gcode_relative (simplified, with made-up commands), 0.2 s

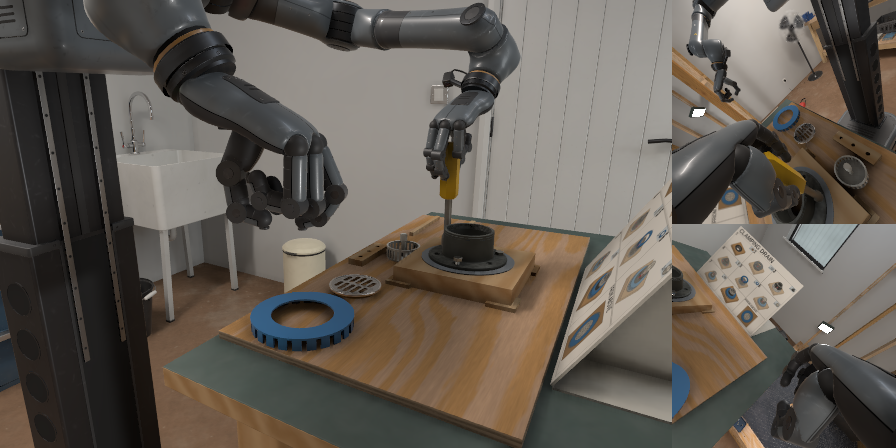R 483 -203 204, 0 0 -100, 99 16 0, 9, tips 17 29 107, 25 64 109, 6 44 75, -13 40 67. L 525 275 192, -1 0 -100, 33 94 0, 33, tips 17 -22 123, 26 -70 124, 6 -73 125, -13 -41 61. Base. Camera 690 -535 319, -41 87 -27, 91 42 0

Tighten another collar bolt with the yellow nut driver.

T1 G91 G1 X0.0 Y0.0 Z0.0 A0.0 B0.0 C0.0 S8.9
T2 G91 G1 X0.6 Y-1.7 Z-0.5 A0.0 B-0.2 C22.3 S33.7
T2 M100 (index) -0.7 -0.6 0.9
T2 M100 (ring) 0.2 -0.3 2.5
